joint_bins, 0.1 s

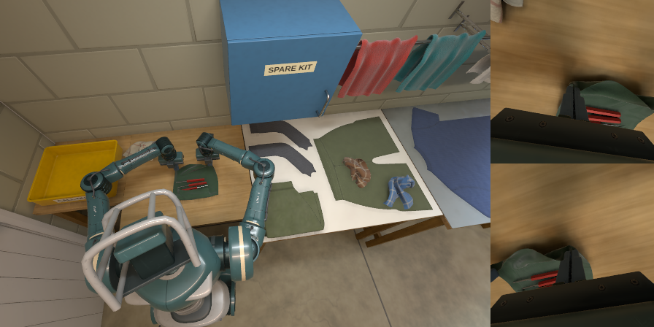R joints 92 22 -95 80 -87 86 -124, 525 -88 60, 1 1 -100, 1 -100 -1, 2. L joints 88 23 -90 82 89 -89 59, 516 90 53, -1 1 -100, 1 -100 -1, 1. Torso joints 323. Base. Camera -56 -201 1080, 49 -6 -87, -9 -100 2

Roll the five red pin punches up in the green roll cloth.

126 127 126 127 122 123 128 4 127 128 127 128 122 132 129 1 128 128 128 128
